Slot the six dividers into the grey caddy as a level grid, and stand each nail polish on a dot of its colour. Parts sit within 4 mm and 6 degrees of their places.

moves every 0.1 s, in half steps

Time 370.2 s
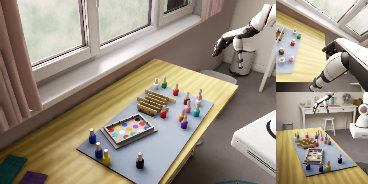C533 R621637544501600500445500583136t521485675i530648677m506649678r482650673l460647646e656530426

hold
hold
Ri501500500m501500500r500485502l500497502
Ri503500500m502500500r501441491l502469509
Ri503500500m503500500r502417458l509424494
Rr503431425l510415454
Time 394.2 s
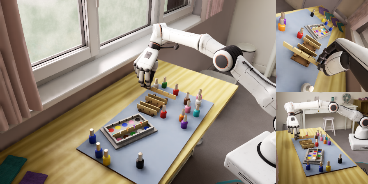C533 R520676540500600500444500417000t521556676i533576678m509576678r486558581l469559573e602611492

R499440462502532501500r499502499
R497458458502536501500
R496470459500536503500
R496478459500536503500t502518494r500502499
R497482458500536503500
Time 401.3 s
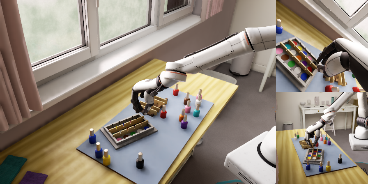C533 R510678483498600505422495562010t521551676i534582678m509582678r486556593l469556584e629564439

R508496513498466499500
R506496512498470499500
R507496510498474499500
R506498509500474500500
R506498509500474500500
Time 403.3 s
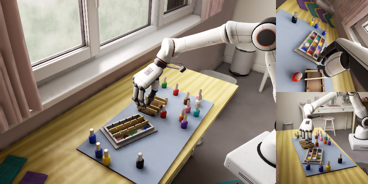C533 R515677496499600502417500444010t521551676i534582678m509583678r486557594l470556585e617574460

R508502516498462499500
R508502513500464497500
R508502513500466497500
R509502512498468499500
R507504510498476499500
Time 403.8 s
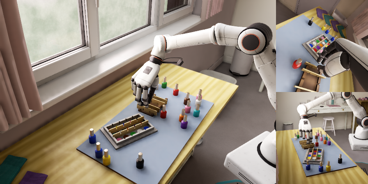C533 R517678500499600501441500419010t521551676i534582678m509583678r486557594l470556585e610581468

R504506505500484497500
R503504502500490497500
hold
hold
hold
hold
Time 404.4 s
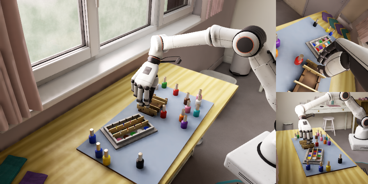C533 R517679501500600500448500415010t521551676i534582678m509583678r486557594l470556585e608584470

hold
R503508500
R503518500
R503524500
R502522501
R503516500
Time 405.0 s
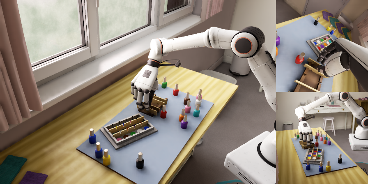C533 R517684501501600500448500415010t521551676i534582678m509583678r486557594l470556585e606585471

R503508500
hold
Rt500499500
hold
Rt501499501
Rt500501501i500497500m500497500
Rt500504500i500494500m500495500
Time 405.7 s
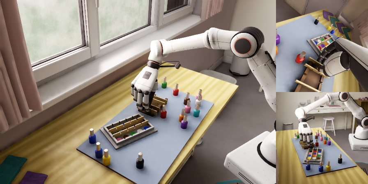C533 R517686501500600500448500415008t521552677i534581678m509581678r486557594l470556585e606586471

Rt500505500m500495500
Rt500505500i500494500m500495500
Rt500501500i500498500m500499500
Rt501507497i499496498m500497498r500501498l500500499
Rt502515494i498493496m499494496r500500496l500500496
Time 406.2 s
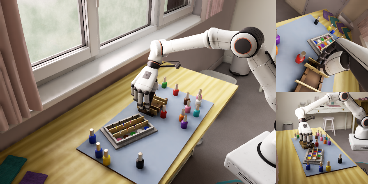C533 R517686501500600500448500415000t521555676i534577678m509577678r486557593l470556584e606586471

Rt502520493i497490496m499492496r500500496l501500496
Rm499492496r500500496l501501496
Rr500500496l501501496
Rt502517494r500500496
Rr500501496l500501497
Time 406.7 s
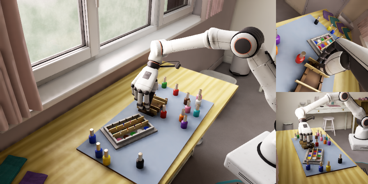C533 R517686501500600500448500415000t521557676i534577678m509577677r486557586l470557578e606586471

Rr500501496l500501497
hold
Rr499501497l500501497
hold
hold
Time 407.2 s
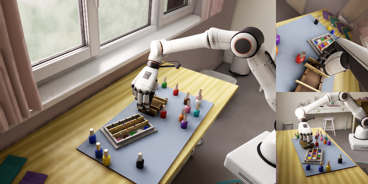C533 R517686501500600500448500415000t521557676i534577678m509577677r486558581l469559573e606586471

R503484500r500502498l500501499
R501468496500502500500
R496450482499508502500
R489446464499516502500i498490496r499502499
R483460447498524503500
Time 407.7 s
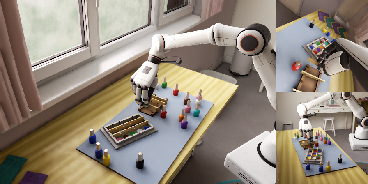C533 R515676496499600499441499420000t521557676i534576678m509577677r486561579l469560572e609581467

R480480434496530502500
R479492429496532502500
R479496431495532504500
R483500440495528504500
R486502449496524502500
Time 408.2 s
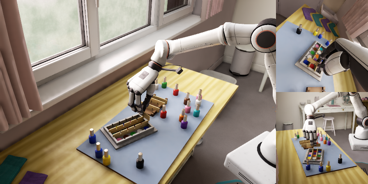C533 R509675478498600496421496439000t521557676i534576678m509577677r485561579l469560572e616573456

R491506463498518503500
R495506476498510503500
R498504489499504502500
hold
hold
hold
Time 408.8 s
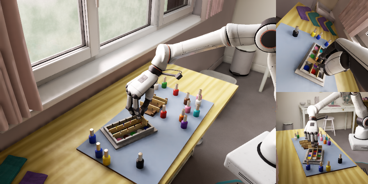C533 R507676474497600495417495445000t521557676i534576678m509577677r485561579l469560572e617571453

R503498500500502500500
R500502500500504500500
R500506500500504497500
R501510498498504496500
R501510498
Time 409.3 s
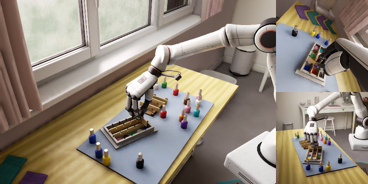C533 R507678474499600494415496447000t521557676i534576678m509577677r485561579l469560572e616572453

R502508501
R502508501
R502508501
R503508500500502500500
R503508500498502499500
